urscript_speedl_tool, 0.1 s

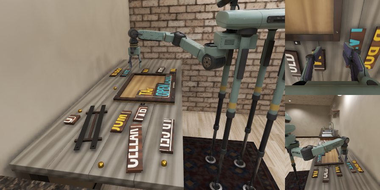R -73 405 1410, 1 100 -1, -98 1 18, 64. Base. Camera 479, -2 42 91, 100 4 0

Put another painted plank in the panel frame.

speedl(in_tool([-0.080, 0.202, 0.013, 0.00, 0.00, 0.00]), a=5)
rq_move(119)
set_base([0.000, 0.000, 0.00])
